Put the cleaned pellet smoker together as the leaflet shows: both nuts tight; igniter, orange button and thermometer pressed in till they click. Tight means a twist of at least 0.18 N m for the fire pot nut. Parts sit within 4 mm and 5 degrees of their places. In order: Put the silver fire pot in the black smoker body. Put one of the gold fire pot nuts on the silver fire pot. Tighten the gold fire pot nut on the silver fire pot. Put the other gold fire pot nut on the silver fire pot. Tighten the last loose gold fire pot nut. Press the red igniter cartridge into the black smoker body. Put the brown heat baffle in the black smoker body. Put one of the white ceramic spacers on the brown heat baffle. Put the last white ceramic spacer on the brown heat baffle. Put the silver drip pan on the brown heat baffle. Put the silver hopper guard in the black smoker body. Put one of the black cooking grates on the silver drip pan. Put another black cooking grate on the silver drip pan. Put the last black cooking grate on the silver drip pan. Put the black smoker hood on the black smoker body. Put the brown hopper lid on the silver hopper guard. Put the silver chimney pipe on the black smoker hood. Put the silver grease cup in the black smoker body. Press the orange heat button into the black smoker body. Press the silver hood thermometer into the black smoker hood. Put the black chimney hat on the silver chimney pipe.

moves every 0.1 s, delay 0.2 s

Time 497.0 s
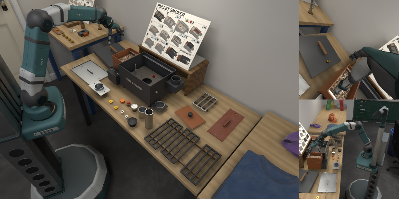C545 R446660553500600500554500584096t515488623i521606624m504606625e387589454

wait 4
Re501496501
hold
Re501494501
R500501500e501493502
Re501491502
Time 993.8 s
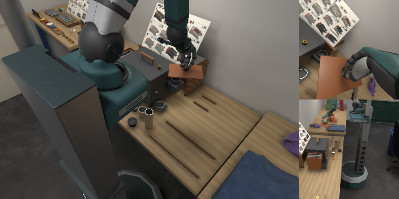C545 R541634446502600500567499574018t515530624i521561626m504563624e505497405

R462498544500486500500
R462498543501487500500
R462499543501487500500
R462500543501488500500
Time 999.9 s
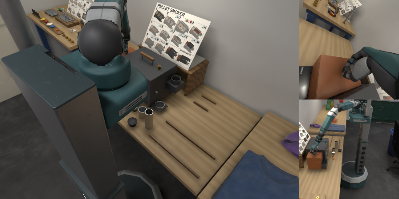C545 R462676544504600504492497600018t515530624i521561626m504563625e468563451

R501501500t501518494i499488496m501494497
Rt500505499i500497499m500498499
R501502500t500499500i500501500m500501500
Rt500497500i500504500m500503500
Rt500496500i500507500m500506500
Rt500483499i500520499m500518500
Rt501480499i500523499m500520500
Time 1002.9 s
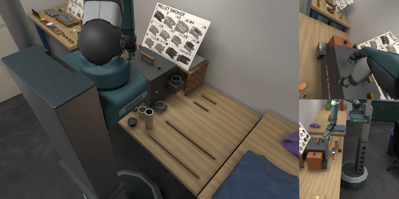C545 R477662485502600502506498600063t515508624i521586625m504586626e477523439

R519509450499507500500
R519512451499508500500
R520515452499509500500
R522518453499510500500
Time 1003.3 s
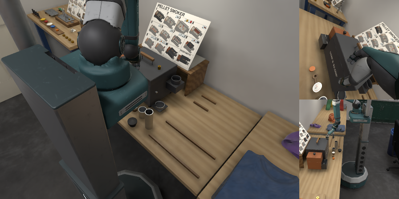C545 R484665462501600501517499599063t515508624i521586625m504586626e485525440

R523520455499511500500
R523522456500513500500
R523524457500514500500
R521527461499513500500
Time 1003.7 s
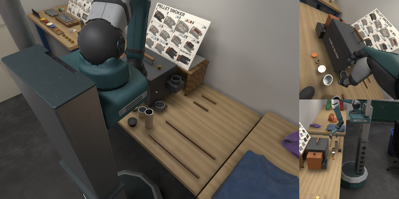C545 R493673442501600500532499595063t515508624i521586625m504586626e499539442

R517528468499512500500
R511526480500508500500
R506521491
R503511497
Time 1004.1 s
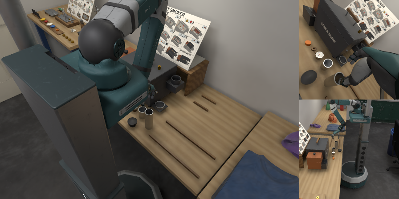C545 R500684427499600500549500587063t515508624i521586625m504586626e512557439

R501503498499500500500
hold
hold
hold
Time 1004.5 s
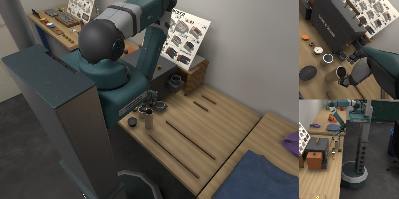C545 R501689425500600500551500586063t515508624i521586625m504586626e514560439

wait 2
R500509500
R500518501501500500500
R500520500
R500519500
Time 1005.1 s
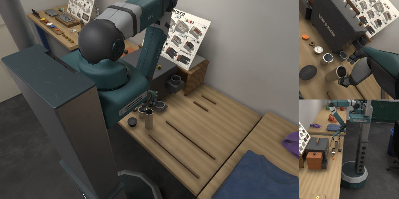C545 R501691425500600500551500586063t515508624i521586625m504586626e514564439

R500516500
R500512500
R500507499
hold
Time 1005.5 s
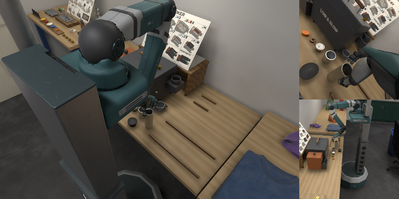C545 R501699426500600500551500586063t515508624i521586625m504586626e513572439

hold
hold
Rt500505500i500495500m500495500
hold
Rt500505500i500495500m500495500
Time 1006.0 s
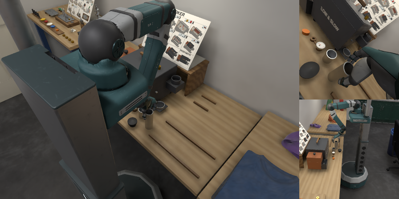C545 R501700425500600500551500586063t515508624i521586625m504586626e513572439

Rt500504500i500495500m500495500
Rt500504500i500495500m500495500
Rt499504500i500495500m500494500
Rt499504500i500495500m500494500
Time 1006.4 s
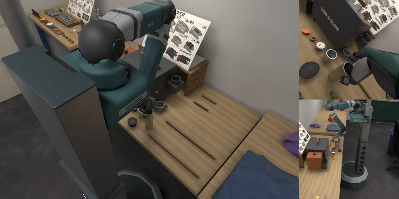C545 R501700425500600500551500586051t516514624i521579625m504579626e513572439

Rt500504500i500495500m500494500
Rt500504500i500495500m500494500
Ri500498499m500498499
Rt501513498i499493499m500496499
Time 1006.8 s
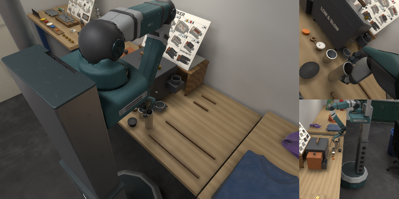C545 R501700426500600500551500586042t515516625i521574625m504573626e513572439

Rt502523495i499488497m500494497
Rt502525494i499486497m500492497
Rt502525494i500484496m500490497
Rt501521496i500486497m500491498
Rt500517497i500489498m500492498
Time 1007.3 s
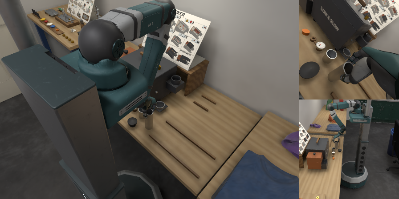C545 R501700425500600500551500586039t515519624i521573625m504573625e513572439

R502492502
R504477505500500500500
R508467512
R513464520t501519496i499489498
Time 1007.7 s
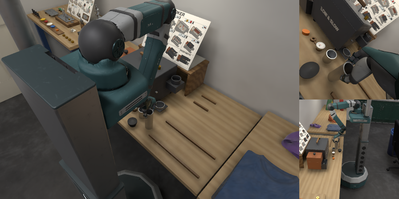C545 R501699426500600500551500586039t515518624i521572625m504572626e514571439

R518464526500501500500t502522495i499487497m500491497
R520466528t502524494i499486496
R520468529500501500500t502525494i499485496m501490497
R520468529
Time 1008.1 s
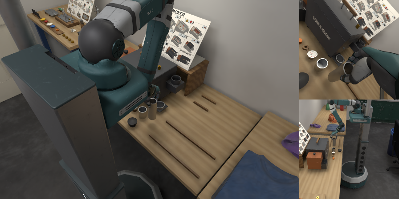C545 R507684434500600500551500586039t515518624i521572625m504572625e514551438

R520467530
R520467529500501500500
R520468529
R521469530
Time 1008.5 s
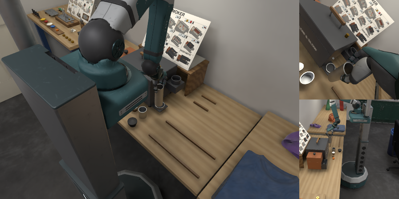C545 R516670447500600500552500585039t515518624i521572625m504572625e511530432

R522471531
R523473533501501500500
R525476534
R527480534500501500500
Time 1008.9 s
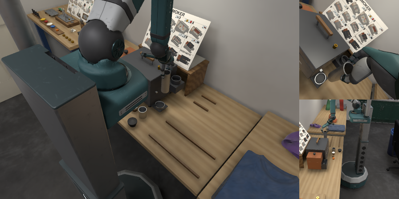C545 R526655462500600500553500585039t515518624i521572625m505572625e507515424

R527486534500501500500
R526492534
R520501526
R511510514
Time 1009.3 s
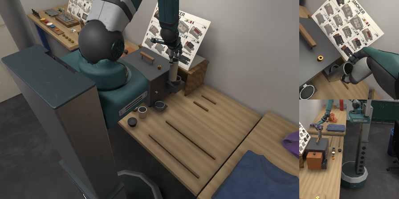C545 R537648475500600500555500584039t515518624i521572625m505572625e507513423

R505512505501501500500
hold
R500501500
hold
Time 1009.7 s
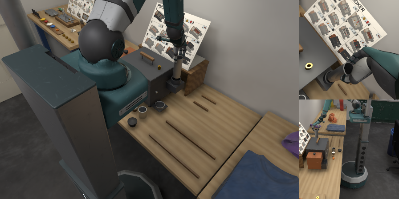C545 R543652482500600500555500583039t515518624i521572625m505572625e510519426

hold
hold
hold
hold
R500500500
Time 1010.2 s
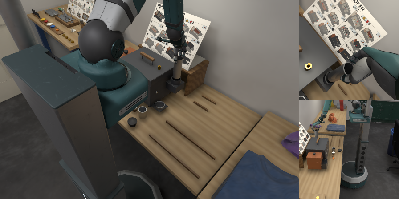C545 R542652482500600501555500583039t515518624i521572625m505572625e510519426

R500503500
R500505499
R500505499
R500505500
R499505500
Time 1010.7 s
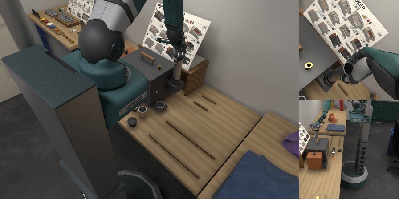C545 R542653482500600501555500583039t515518624i521572625m505572625e510520426

R499505500
R500505500
R501505500
R501504500
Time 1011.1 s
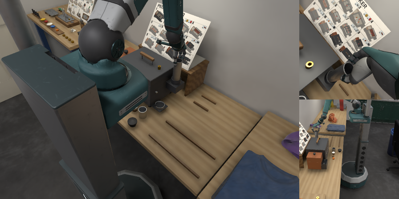C545 R542656482500600501555500583039t515518624i521572625m505572625e511522427

R500505499
R500505499
R500505500
R500505500
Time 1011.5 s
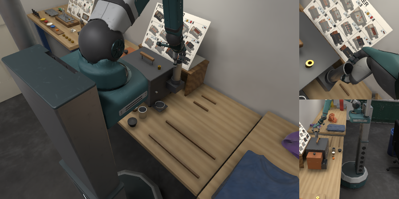C545 R542659482500600501555500583039t515518624i521572625m505572625e512524428

R500505500
R500505500
R500505499
R500504499
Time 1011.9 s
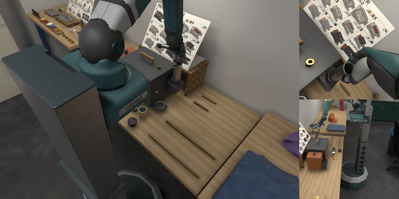C545 R542661482500600501555500583039t515518624i521572625m505572625e512526429

R500503500
R500502500
hold
hold
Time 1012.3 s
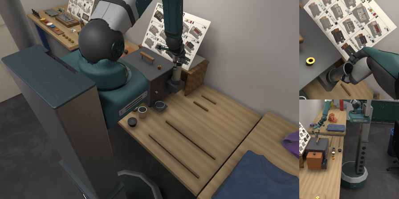C545 R542663482500600501555499583039t515518624i521572625m505572625e513528430

R500500500
hold
R500500500
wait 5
Rt501520495i500488497m500493498
Rt500508499i500495499m500497499
R500501500t500499500i500501500m500501500
Rt500497500i500503500m500503500
R500501499t500495500i500505500m500505500
Rt500487500i500515500m500515500
Rt500489500
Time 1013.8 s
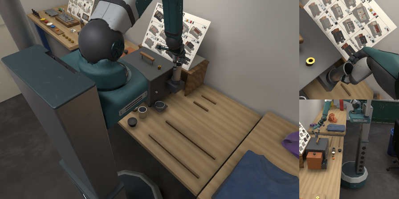C545 R542663482500600501555499583043t515516624i521574625m504574625e513528430

Rt501493500i500509500m500509500
Rt501499500i500502500
hold
Rt500501500
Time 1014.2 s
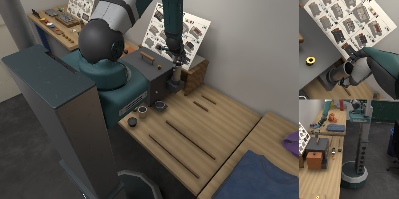C545 R542663482500600501555500583067t515506625i521588625m504588626e513528430

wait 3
R500498500
R496485498500499500500
R490471494
R477471484500497500500
R463481475499495500500
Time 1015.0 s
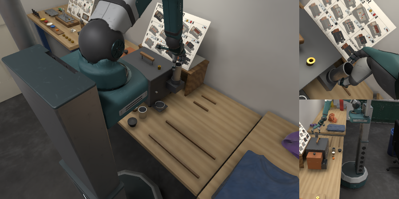C545 R542660482500600501555499583067t515506624i521587625m504588626e512526429

R457493471499495500500
R456503470499494500500
R456510468499494500500
R456514468500494501500
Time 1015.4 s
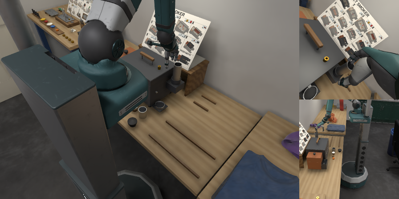C545 R526652471501600500549499587067t515506624i521587625m504588626e503514425

R456516468500494501500
R457518468499493500500
R459522470499492500500
R462526472500492500500
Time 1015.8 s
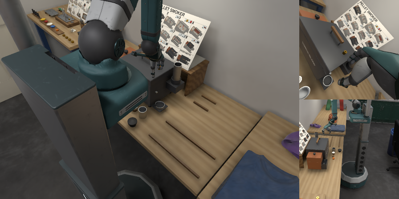C545 R507658457500600500540500592067t515506624i521587625m504588626e498518431

R472536479500494500500
R484547488500497501500
R493554495
R497555499500499500500
